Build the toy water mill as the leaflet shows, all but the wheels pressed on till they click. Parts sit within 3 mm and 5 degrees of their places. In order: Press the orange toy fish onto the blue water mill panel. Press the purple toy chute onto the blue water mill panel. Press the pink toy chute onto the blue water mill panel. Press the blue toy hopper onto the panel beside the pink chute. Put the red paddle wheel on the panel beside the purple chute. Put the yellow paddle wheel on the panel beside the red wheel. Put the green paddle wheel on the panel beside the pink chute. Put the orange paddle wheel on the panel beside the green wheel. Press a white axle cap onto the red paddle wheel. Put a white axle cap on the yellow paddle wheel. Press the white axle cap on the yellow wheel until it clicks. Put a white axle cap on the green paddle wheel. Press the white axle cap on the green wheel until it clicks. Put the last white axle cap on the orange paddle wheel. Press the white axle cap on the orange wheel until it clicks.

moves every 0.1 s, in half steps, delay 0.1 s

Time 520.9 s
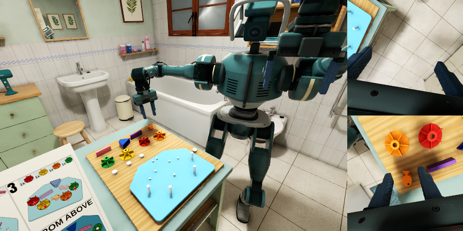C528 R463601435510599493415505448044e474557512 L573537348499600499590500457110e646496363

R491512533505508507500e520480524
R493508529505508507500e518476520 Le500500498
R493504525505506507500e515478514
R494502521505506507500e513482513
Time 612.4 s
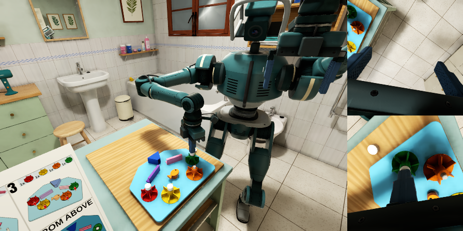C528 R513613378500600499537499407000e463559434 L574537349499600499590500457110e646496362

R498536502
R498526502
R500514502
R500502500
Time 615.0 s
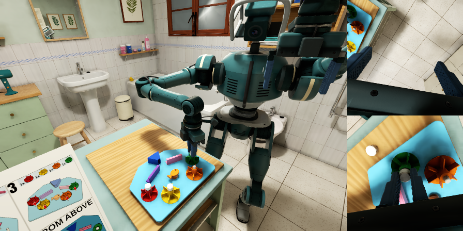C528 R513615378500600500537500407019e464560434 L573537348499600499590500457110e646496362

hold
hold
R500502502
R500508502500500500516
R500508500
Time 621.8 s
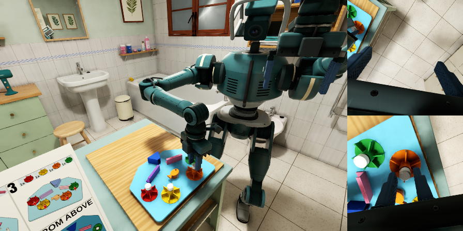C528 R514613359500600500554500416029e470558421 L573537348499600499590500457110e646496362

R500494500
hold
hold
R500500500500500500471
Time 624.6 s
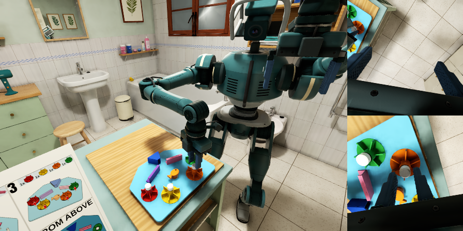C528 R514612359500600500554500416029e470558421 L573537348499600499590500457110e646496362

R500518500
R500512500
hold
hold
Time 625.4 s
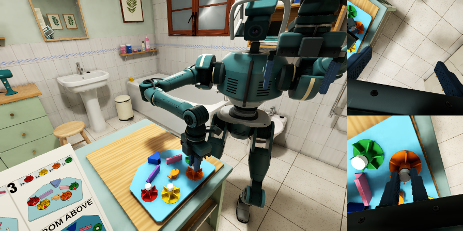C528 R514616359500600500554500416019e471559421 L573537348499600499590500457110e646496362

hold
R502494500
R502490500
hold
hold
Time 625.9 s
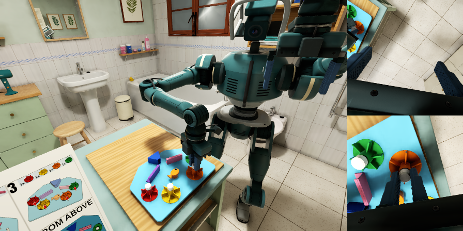C528 R514615359500600500554500416019e471559421 L573537348499600499590500457110e646496362

hold
R500504500
R500508500500500500516
R500508500
hold
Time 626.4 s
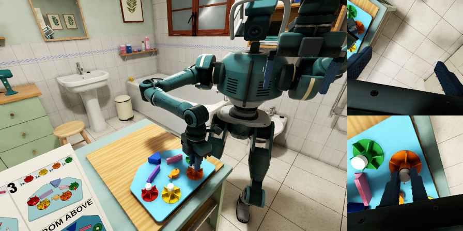C528 R514616359500600500554500416019e471560421 L574537348499600499590500457110e646496362

hold
R500496500
R500478502
R500454502500500500540
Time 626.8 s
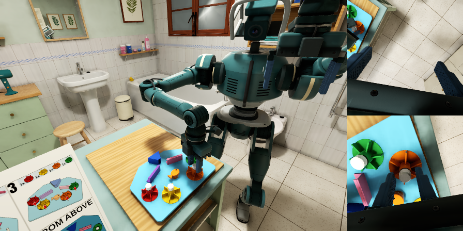C528 R514616359500600500554500416035e471560421 L573537348499600499590500457110e646496362

R501426510500500500540
R504408521500500500540
R508404543500500500536
R514416564
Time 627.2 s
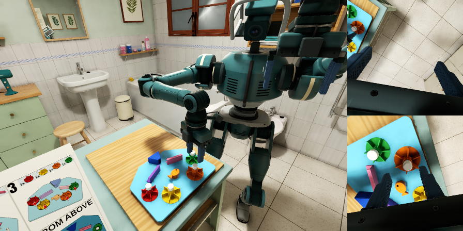C528 R514601361500600500554500416053e470553422 L573537348499600499590500457110e646496362

R517446574
R515474572
R510492557502502500500
R508500539
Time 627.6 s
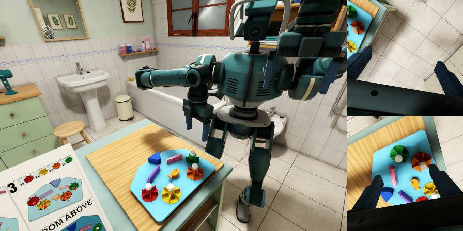C528 R517588376500600499554499416080e466548429 L573537348499600499590500457110e646496362

R504502519
hold
hold
hold
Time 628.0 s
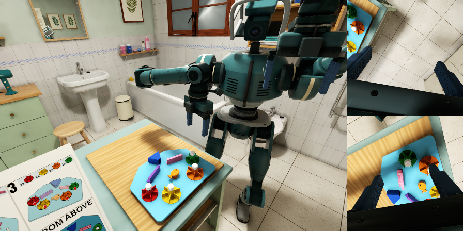C528 R518588381500600500553500415080e464548431 L573537348499600499590500457110e646496362

hold
hold
hold
hold
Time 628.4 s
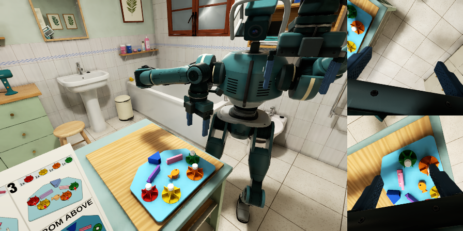C528 R518588381500600500553500415080e464548431 L573537348499600499590500457110e646496362

hold
hold
hold
hold
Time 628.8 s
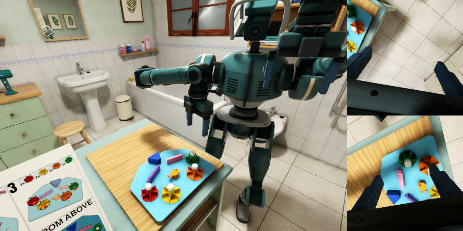C528 R518588381500600500553500415080e464548431 L573537348499600499590500457110e646496362

done
